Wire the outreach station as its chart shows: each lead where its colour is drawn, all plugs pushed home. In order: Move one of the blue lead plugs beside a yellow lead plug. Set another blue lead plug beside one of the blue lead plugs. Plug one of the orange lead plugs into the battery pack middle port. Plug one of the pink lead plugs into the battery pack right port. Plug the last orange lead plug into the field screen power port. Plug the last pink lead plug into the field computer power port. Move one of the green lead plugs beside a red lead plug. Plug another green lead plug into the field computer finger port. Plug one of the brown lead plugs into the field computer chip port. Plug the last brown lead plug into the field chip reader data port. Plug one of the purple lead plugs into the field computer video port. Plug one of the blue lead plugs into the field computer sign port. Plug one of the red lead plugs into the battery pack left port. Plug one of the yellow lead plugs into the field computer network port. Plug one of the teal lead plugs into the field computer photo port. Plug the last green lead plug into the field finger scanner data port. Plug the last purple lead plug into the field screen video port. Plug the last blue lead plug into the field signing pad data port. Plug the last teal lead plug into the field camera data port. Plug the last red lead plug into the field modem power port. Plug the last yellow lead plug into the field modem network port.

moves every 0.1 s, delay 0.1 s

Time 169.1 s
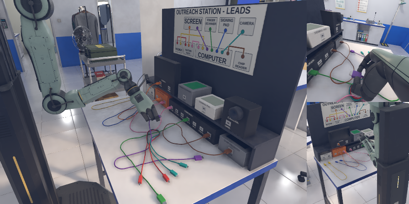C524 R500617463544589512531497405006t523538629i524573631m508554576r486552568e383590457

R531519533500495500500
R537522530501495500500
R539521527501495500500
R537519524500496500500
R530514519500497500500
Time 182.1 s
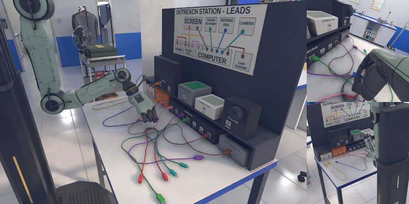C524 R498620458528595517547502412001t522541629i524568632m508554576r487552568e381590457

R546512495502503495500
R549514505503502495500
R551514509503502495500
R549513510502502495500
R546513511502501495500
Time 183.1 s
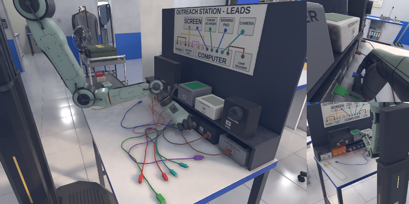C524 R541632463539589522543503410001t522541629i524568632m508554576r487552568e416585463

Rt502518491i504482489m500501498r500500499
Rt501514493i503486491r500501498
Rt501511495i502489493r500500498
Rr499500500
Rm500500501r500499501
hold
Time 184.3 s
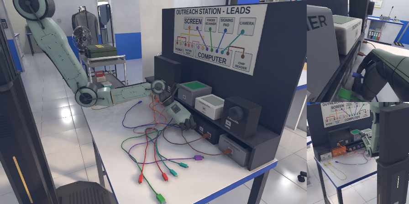C524 R544631464541588522542503409002t522541629i524568631m508555575r486552567e419584463

R504500503
R504499502
R504499503t502513494i503486492
R505499503t503516492i503484490
R505498504t504518491i504482489
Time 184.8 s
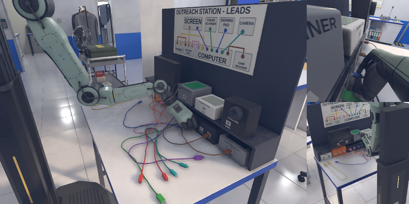C524 R546631465541588522542503409002t521541628i524569631m508555575r486552567e421583464

R505497505t505520490i503480487
R506498505t506522488i502479485
R505499505t507523487i505477484
R506499505
R507499505
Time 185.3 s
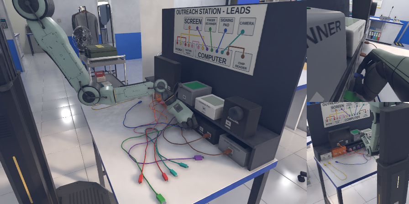C524 R547631465541588522542503409001t519541628i524569631m508555575r486552567e422583464

R508499505
R508500505
R508500506
R509499506
hold
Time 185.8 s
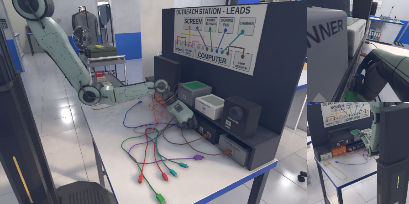C524 R547631465541588522542503409001t519542628i524569631m508555575r486552567e423583464

R506499505
R502499502
R501499501
hold
hold
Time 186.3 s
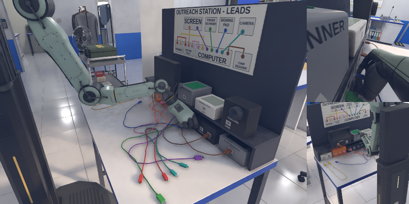C524 R548631466542588522542503409001t518542628i524569632m508555575r486552567e423583464

hold
hold
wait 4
Rt506523487
hold
hold
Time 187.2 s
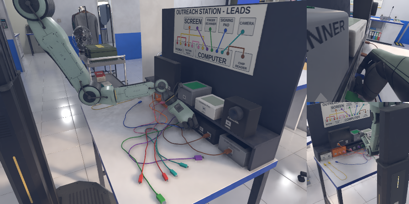C524 R548631466541588522542503409001t519541628i524569632m508555575r486552567e423583464

hold
R496500499
R492500497
R489500495t506521488i505478485
R489499494t505517491i504482488m500500499r500501499
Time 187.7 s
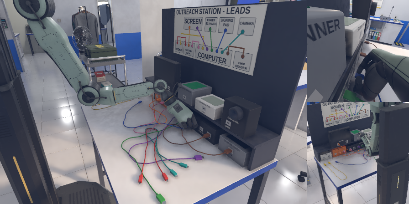C524 R546631465541588522542503409001t519542628i524569632m508555575r486552567e421584464

R493500496t505513494i503486491m500500498
Rt504510495i502488493m500500499
Rm500500501
Rr500499501
hold
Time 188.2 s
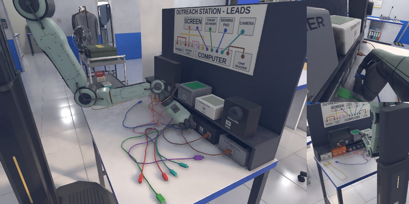C524 R543631464542588522542503409002t520541628i524568632m508555574r486553566e418585463

hold
hold
hold
hold
R491498496
R483497491500501500500
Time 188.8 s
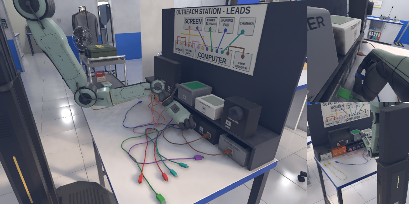C524 R543631463542588522542503409002t520541628i524568632m508555575r486552567e418585463

R484499490500505500500t503512494i503488492
R489500493500509499500t503515493i503485491
R492502494499514500500t503517492i503483490
R493502494499517501500i501484490
R494502494499518501500i500484490
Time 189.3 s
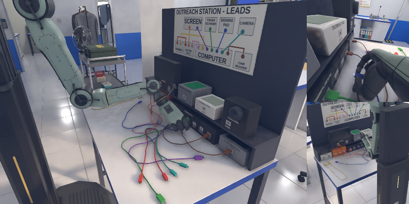C524 R535631458545588514526502403001t520541628i528568631m508555575r486552567e413586463

R493503493499519501500t503519490i500482488
R493502494500519500500t503521488i500480486
R493502494500519501500t504523487i502478485
R494503494499518501500t505523487i503478484
R494503494499518501500
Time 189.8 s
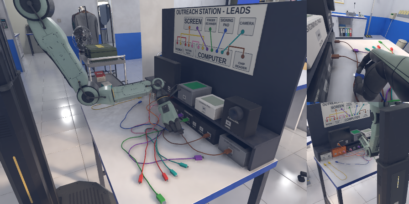C524 R531632454547588497490502401001t519542628i525568632m508555575r486552567e420584466

R494502494499518501500i504477484
R494502493499517501500
R496507495500513501500
R498513497500508501500t506521488i504479485
R499516498500504501500t506519490i504481487
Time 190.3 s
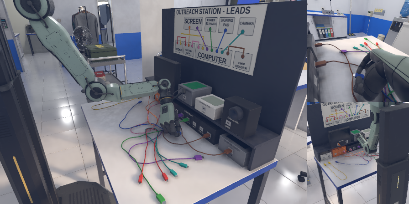C524 R528635450543589483462500408001t518542628i525568632m508555575r486552567e428580469

R500514500t505515493i503484490m500500499r500501499
R499509500t504511495i502488493
Rt504510495
Rt504512494i503487492m500500501r500500501
Rt504514493i503485491
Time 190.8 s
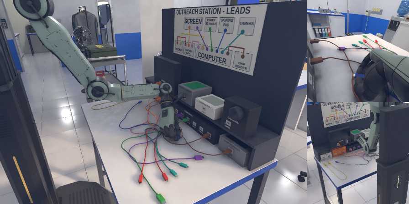C524 R528640450542589482459500409001t519541628i524568632m508555574r486553566e431579469

Rt504517491i503484489r500499501
Rt503514494i502487492
Rt501505498i500495498r500500499
R500502500t499499500i498500500
Ri497501500r500501500
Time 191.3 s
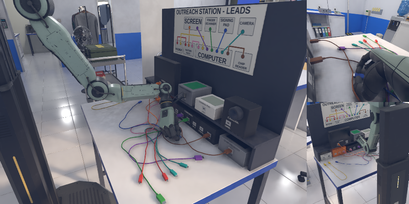C524 R528640450542589482460500409001t520541628i527568632m508555575r486552567e430579469

Rt499498500i499501500
R495502502i500501500
R491502504t500496501i500503500
R493502503t501492501i499509499m500499504r500498503
Rt501488502i498513499m500499507r500498506
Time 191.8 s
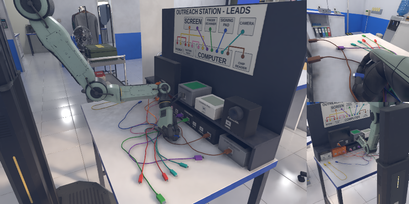C524 R526640451542589482460500409005t521538627i525571631m508555575r486553567e429580469

R500502501t501487502i497512498m500500507r500499506
Rt501490502i497508499m500500507r500499507
Rt501497501i499502500m500499508r500498508
Rt500502501i500497501r500498506
Rt499504500
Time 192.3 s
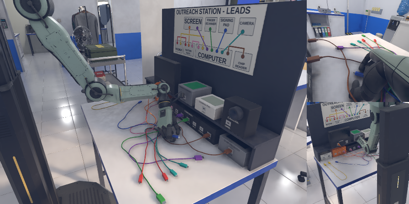C524 R526640451542589482460501409023t523527629i523584630m508553588r487549578e428580469

Rt499505500i500497501
Rt499503499i500497499
Rt500509497i501491497m500500497r500500497
R499502500t501515495i503485494m500500496r500500496
R495501500
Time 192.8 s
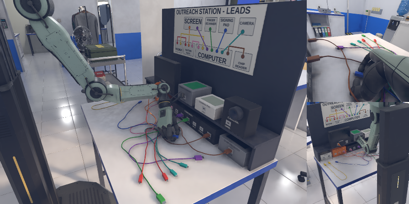C524 R526640451542589482460500409010t523535627i524576628m508553588r486549578e428580469

R492499500t499494503i498507503m500500503r500500503
R493499500t499491503i498511504m500500503
Rt499489504i498513505r500500505
Rt499495501i499504501m500500501
hold
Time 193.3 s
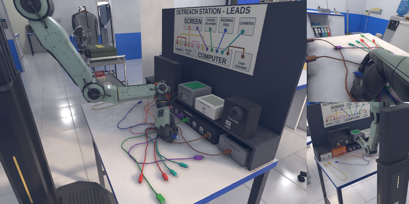C524 R523640451542589482460500408016t522532629i523582631m508553589r486548581e426581469

Ri500498500
hold
Rr500500499
Ri500499500
Rt500501501
R500502500
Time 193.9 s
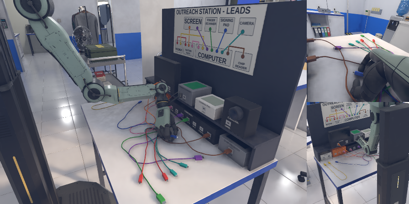C524 R523640451542589482460500409016t522531629i523580631m508552589r486548581e426581469

Rt500501500r500500499
R500502500
hold
Rt499501500i500501500
hold
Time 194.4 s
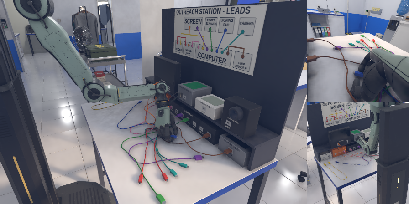C524 R523640451542589482460500408015t522532629i523580630m508552589r486549580e426581469

hold
hold
hold
hold
hold
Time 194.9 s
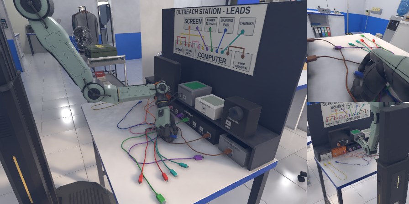C524 R523640451542589482460500408015t522532629i523580630m508552589r486549580e426581469

hold
Rt499501500r501499500
hold
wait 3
Rr499501499
hold
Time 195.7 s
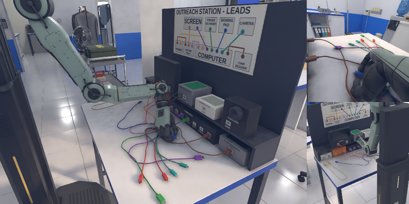C524 R523640451542589482460500408015t522532629i523580630m508552589r487548580e426581469

hold
Rt499501501
Rr500500501
hold
hold
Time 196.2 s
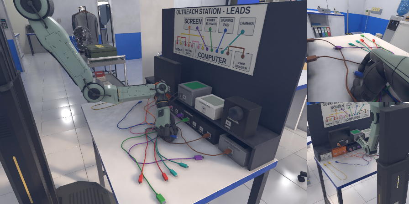C524 R523640451542589482460500408014t522533629i523580630m508552589r486549579e426581469

hold
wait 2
Rt499500500
hold
hold
Rt500499500
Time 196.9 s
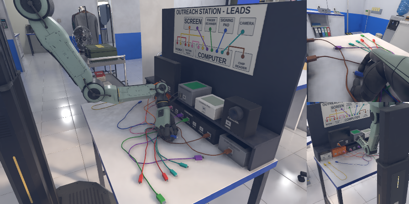C524 R523640451542589482460501408014t522533629i523580630m508552589r486549580e426581469

hold
hold
hold
hold
hold
hold
